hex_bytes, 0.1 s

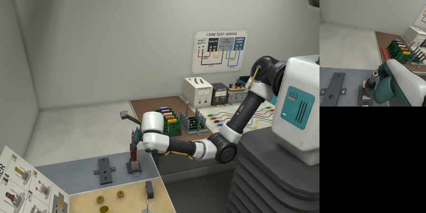R -93 582 798, -39 92 3, 8 0 100, 13, tips 15 27 124, 15 66 126, 7 45 62, -10 42 56, -22 42 51. Base. Camera 705, 1 45 89, 100 -3 0

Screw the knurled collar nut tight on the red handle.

7FD8007FD8F67FD5C1CE47FF7E08017FF8268018008008008067F180E800800800800800800
